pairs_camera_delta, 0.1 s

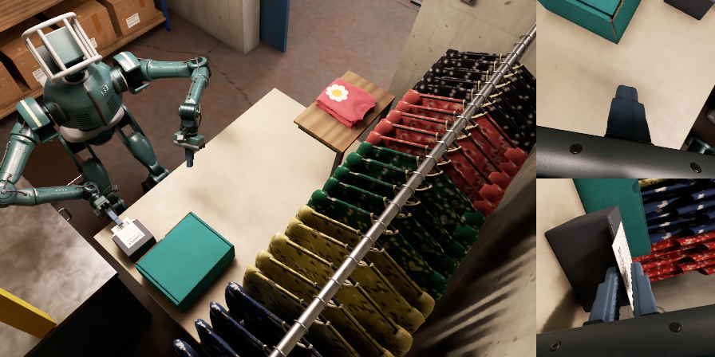R -585 179 1557, 72 61 -32, 3 -50 -86, 13. L -306 -57 1536, -7 90 44, -91 -24 33, 0. Base. Camera 1501, 3 -54 -84

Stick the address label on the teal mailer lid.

R: position x=+0 y=+0 z=+0 grip=-5 | L: position x=+0 y=+0 z=+0 | base forward=+0 left=+0 turn_left=+0.0
